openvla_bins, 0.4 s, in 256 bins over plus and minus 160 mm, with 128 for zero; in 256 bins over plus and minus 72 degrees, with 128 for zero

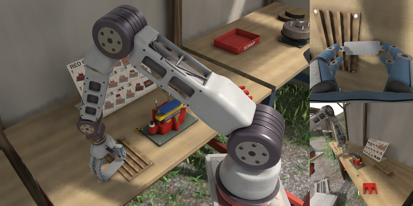R -177 238 1151, 16 71 68, -64 60 -48, 102, tips 18 -59 146, 18 59 147, -18 59 147, -18 -59 146. Base. Camera 1752, -5 -79 -61

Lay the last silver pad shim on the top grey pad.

127 133 131 128 129 127 206 128 128 128 128 128 128 128 128 128 128 128 128 128 128 128
